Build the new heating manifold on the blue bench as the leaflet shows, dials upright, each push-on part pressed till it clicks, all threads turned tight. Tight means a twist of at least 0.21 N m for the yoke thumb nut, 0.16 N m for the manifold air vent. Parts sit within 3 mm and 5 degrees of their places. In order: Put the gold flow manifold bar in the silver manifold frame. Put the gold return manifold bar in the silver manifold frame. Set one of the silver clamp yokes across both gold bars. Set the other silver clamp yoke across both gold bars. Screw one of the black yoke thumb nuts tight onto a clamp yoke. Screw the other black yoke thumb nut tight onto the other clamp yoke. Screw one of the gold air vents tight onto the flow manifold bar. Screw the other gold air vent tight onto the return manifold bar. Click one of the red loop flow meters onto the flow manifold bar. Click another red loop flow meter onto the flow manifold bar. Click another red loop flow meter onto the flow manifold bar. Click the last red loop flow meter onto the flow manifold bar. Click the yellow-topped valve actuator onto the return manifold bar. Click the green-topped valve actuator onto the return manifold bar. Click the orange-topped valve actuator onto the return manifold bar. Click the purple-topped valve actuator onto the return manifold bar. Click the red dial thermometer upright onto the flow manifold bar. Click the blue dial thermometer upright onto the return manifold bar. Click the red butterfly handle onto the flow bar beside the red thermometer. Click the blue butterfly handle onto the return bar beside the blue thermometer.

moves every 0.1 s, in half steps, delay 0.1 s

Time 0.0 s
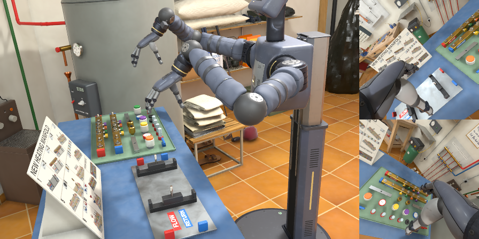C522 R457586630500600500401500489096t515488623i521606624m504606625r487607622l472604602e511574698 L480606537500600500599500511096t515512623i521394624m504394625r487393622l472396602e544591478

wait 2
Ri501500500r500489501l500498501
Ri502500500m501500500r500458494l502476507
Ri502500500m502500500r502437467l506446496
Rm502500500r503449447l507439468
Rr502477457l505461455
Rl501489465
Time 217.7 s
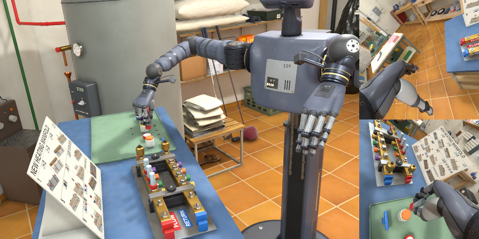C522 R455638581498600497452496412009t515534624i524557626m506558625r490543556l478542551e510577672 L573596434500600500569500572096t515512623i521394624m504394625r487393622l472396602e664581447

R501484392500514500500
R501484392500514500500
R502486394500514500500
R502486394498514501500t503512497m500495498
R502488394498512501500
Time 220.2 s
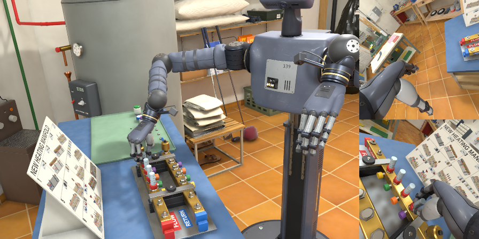C522 R457649520500600493431495427008t515534625i524557626m506557625r490543556l478542551e474586622 L573596434500600500569500572096t515512623i521394624m504394625r487393622l472396602e664581447

hold
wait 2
R500498500
hold
hold
Rt502516495i498489496
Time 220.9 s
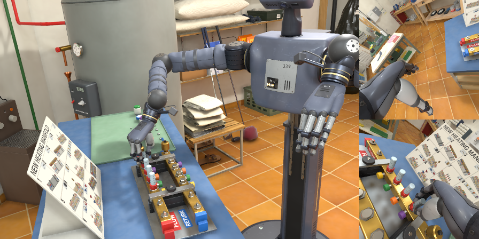C522 R457648520500600493431495427008t515534625i524557626m506557625r490543556l478542551e474586622 L573596434500600500569500572096t515512623i521394624m504394625r487393622l472396602e664581447

Rt502519494i497487496m500493497
R500502500t502521492i497486494m500492496
R500506500t503522492
R500512500i497487494
R500518500
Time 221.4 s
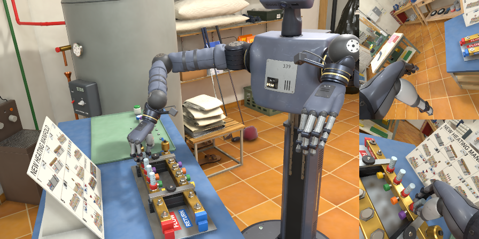C522 R457649520500600493431495427008t514534625i524556625m506557625r490543556l478542551e474586622 L573596434500600500569500572096t515512623i521394624m504394625r487393622l472396602e664581447

R500524500
R500530500
R498532501
R498532501t504523491i498489496m500491496
hold
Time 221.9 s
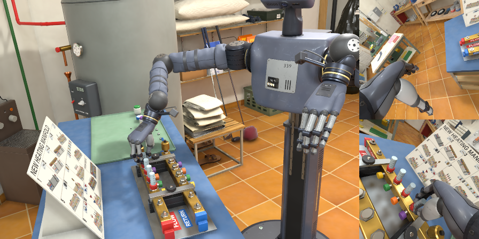C522 R457649520499600491431493428008t514534624i524555625m506557624r490543556l478542551e474587621 L574595434500600500570500572096t515512623i521394624m504394625r487393622l472396602e664581447

R498530501
R500520500
R500510500
R500500500
R500494500
R500492500
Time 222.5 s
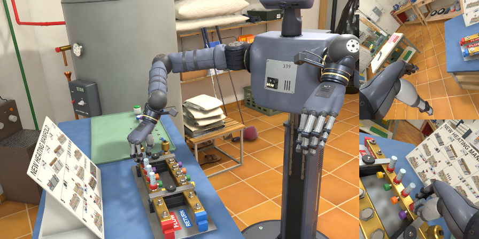C522 R457649520500600493431495428008t514534624i524556625m506557624r490543556l478542551e474587621 L573596434500600500569500572096t515512623i521394624m504394625r487393622l472396602e664581447

Rt503521493i498490497m499492497
Rt503523492i497489496m499491496
hold
Rt502517494i498492497m500493497
R500498500t501506498i500497499m500498499
Rt500499500i501501500m500501500
R500500500t500498500i500502500m500502500
R500496500t500497500i500503500m500503500
R500480500t500497500i500504500m500504500
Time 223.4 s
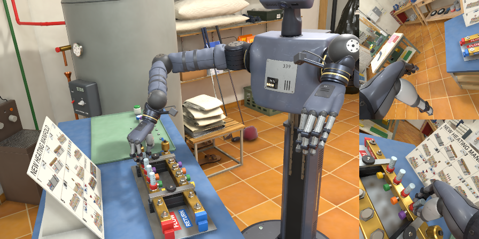C522 R456649520500600493431495428012t514531625i525557626m505559625r490543556l478542551e474587622 L573596434500600500569500572096t515512623i521394624m504394625r487393622l472396602e664581447

R500458504t501490499i500514499m500512500r500498504l500498504
R498438524t501484499i499520499m501519500r500499503l500499503
R496432549t501487500m501515501r500498507l501498506
R492450577503500501500i499509500m501508500r500499504
R490474597m500502500r500500504l500500503
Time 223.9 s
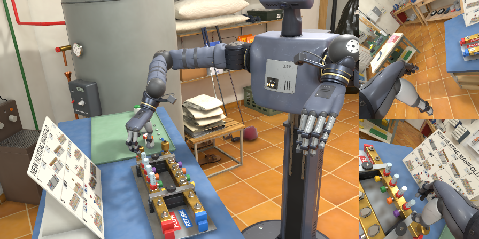C522 R456637525500600493431495428045t515517624i524576625m506577625r490542560l478540555e475583628 L573596433500600500569500572096t515512623i521394624m504394625r487393622l472396602e664581447

R486496606502500499500r500500502l500500502
R486510606502500499500r500500502l500500502
R488518605
R488518602503500498500r500500502
R488520602504500500500r500499501
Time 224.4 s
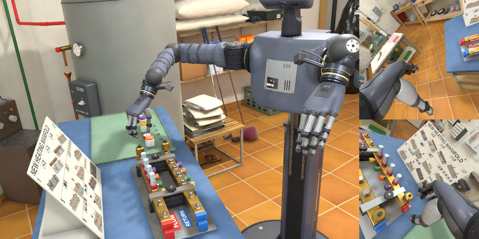C522 R452636556500600494431496428050t515515625i524579625m506579625r490541565l478539559e491579656 L573596434500600500569500572096t515512623i521394624m504394625r487393622l472396602e664581447

R487520603
R488520605e566494561
R488520605502500499500e565496555
R487518603e560496543
R487518603503500501500
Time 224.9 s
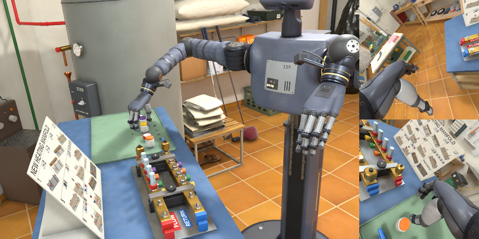C522 R450641581500600496431497427050t515515625i524579625m506579625r490540566l478539559e505578669 L573596434500600500570500572096t515512623i521394624m504394625r487393622l472396602e664582447

R488522605504500500500
R487520603
R487520600e545500522
R488520598503498501500e542510519
R489520590
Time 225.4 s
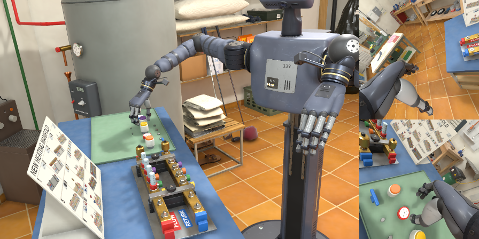C522 R446647612500600498431499427050t515515625i524579625m506579625r490540566l478539559e522576679 L573596434500600500569500572096t515512623i521394624m504394625r487393622l472396602e664581447

R491522582503500501500
R493524562
R495522538
R497514518
hold
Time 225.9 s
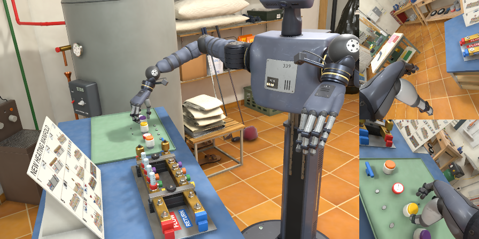C522 R444652628500600499431499427050t515515625i524579625m506579625r490540566l478539559e526579680 L573596434500600500569500572096t515512623i521394624m504394625r487393622l472396602e664581447

hold
hold
R503516501
R501532502
R500538500
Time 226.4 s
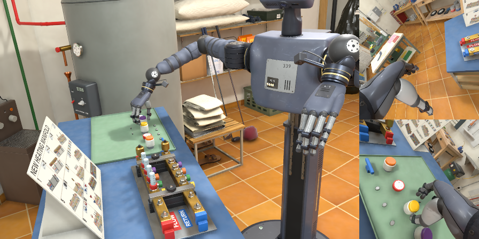C522 R444655629500600500431500427050t515515625i524579625m506579625r490540566l478539559e526579680 L573596434500600500569500572096t515512623i521394624m504394625r487393622l472396602e664581447

R500534500
R500520500
hold
hold
hold
Rt500504500i500496500m500496500
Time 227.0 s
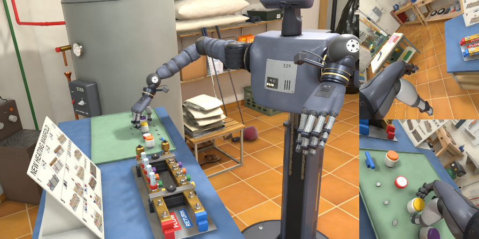C522 R444661629500600500431500427050t515515625i524579625m506579625r490540566l478539559e524580679 L573596434500600500569500572096t515512623i521394624m504394625r487393622l472396602e664581447

Rt500505500i500495500m500495500
Rt500505500i500495500m500495500
Rt500505500i500495500m500495500
Rt500505500i500495500m500495500
Rt500505500i500495500m500495500
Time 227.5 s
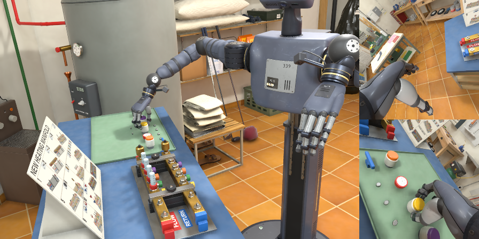C522 R444661629500600500431500427037t515521625i524572625m506572625r490540566l478539559e524580679 L573596434500600500569500572096t515512623i521394624m504394625r487393622l472396602e664581447

Rt500500499i500495500m501500500
Rt500505499i500499500m500498499
Rt501512497i499497499m500495498r500500498l501500498
Rt502519496i499494499m499492498r500500497
R500498500t502518496i499492498r500500497l501500497
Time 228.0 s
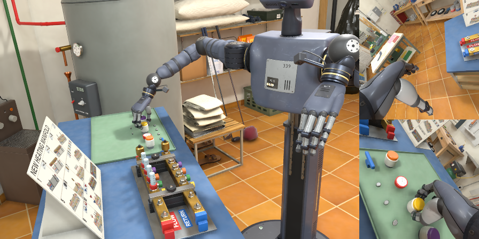C522 R444661629500600500431500427033t515523624i524570625m506570625r490540565l479539558e524580679 L573596434500600500569500572096t515512623i521394624m504394625r487393622l472396602e664581447

R500480500i499491498m500491497r500500497
R502458496t501517496r500500497l501500498
R509436476r500500497l500500498
R516426456r500500497l500500498e508480502
R525434432e499482498
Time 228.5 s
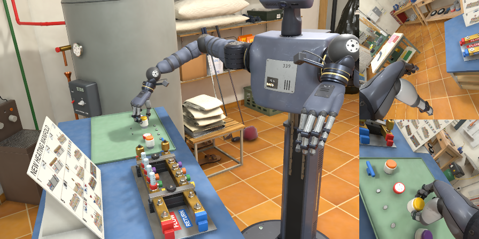C522 R445650626500600500431500427032t515523624i524570625m506570625r490540560l479539555e526578680 L573596434500600500569500572096t515512623i521394624m504394625r487393622l472396602e664581447

R530450413r500501497l500501498e487482494
R533464403e474486488
R534472401e470494488
R535478398r499501499l500501499e460500484
R535480398e448504475
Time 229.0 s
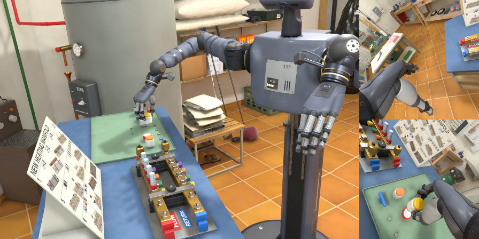C522 R454638599499600500432500427032t515523624i524570625m506570625r490541557l478541552e520574677 L573596434500600500569500572096t515512623i521394624m504394625r487393622l472396602e664581447

R536482400e443510471
R535478398r500502499l500501499e436514463
R535480398
R535480398
R536480400
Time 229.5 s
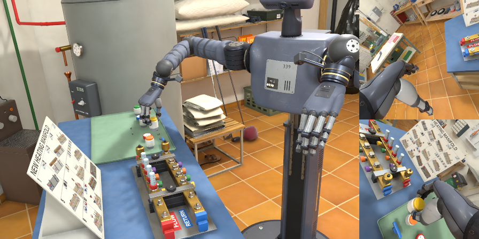C522 R463634574500600500432500427032t515523624i524570625m506570625r490543556l478542551e506576670 L573596434500600500569500572096t515512623i521394624m504394625r487393622l472396602e664581447

R536480400
R535480398
R535482398
R536480400e432506396
R536480400e441500389
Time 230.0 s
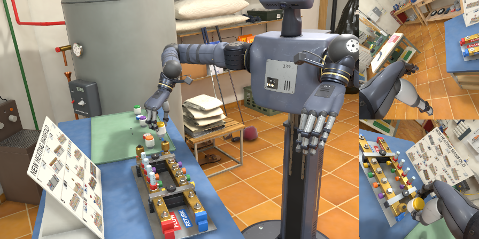C522 R473628544500600500431500427032t515523624i524570625m506570625r490543556l478542551e482581643 L573596434500600500569500572096t515512623i521394624m504394625r487393622l472396602e664581447

R536480400e450498383
R536482400
R536480400
R535482398
R536488400
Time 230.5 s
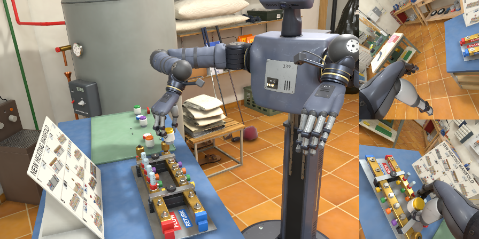C522 R482623519500600500431500427032t515523624i524570625m506570625r490543556l478542551e473580617 L573596434500600500569500572096t515512623i521394624m504394625r487393622l472396602e664581447

R535498402
R530518410e507504398
R528542421t500517496e509510418
R520562444e510526443
R511576468
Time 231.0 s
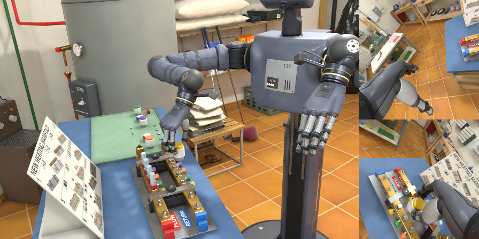C522 R491631493500600500431500427032t515523624i524570625m506570625r490543556l478542551e473583586 L574596433500600500569500572096t515512623i521394624m504394625r487393622l472396602e664581447

R505566488
R502550499
R499526503
hold
hold
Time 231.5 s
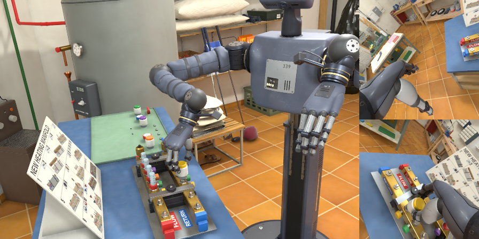C522 R491642492500600500431500427032t514523624i524570625m506570625r490543556l478542551e474589584 L573596434500600500569500572096t515512623i521394624m504394625r487393622l472396602e664581447

hold
R500502500
R501506502497500499500
R503508501
R500510500
R500512500
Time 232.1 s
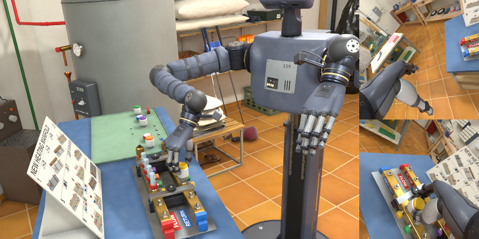C522 R491643492500600499432499427032t514523624i524570625m506570625r490543556l478542551e474590585 L573596434500600500569500572096t515512623i521394624m504394625r487393622l472396602e664581447

R500512500
hold
hold
R501500502
hold
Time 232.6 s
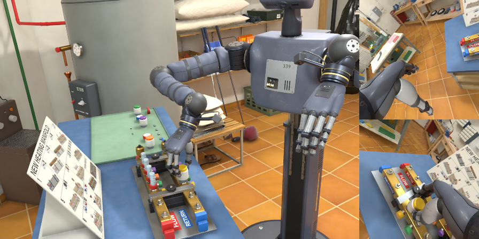C522 R491645492500600499431499427032t514523624i524570625m506570625r490543556l478542551e474592584 L573596434500600500569500572096t515512623i521394624m504394625r487393622l472396602e664581447

hold
hold
R500502500
R500506500t503527492i498486496m500487495
R500514500t504538485i498480493m499481492
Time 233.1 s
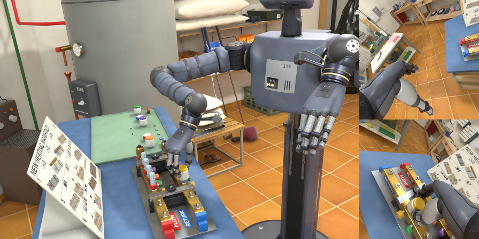C522 R491645492500600498431499427032t514523624i524570625m506570625r490543556l478542551e474592585 L573596434500600500569500572096t515512623i521394624m504394625r487393622l472396602e664581447

R500522500t504539484
R500530500t505540484i497480494m499481493
R498536501
R498538501t506540483i497481494
R497540502
